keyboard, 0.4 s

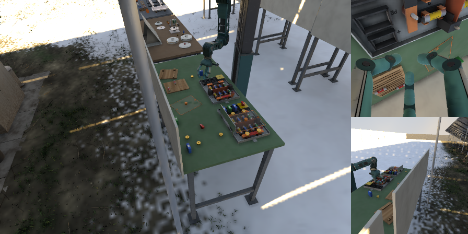R 141 948 1448, -30 84 -45, -36 -54 -76, 34, tips 0 -25 153, 22 13 152, -22 13 153. Base. Camera 1890, -6 69 72, 100 9 0

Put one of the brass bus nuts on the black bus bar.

> a43 f1 w70 i20 q30 j2 x1
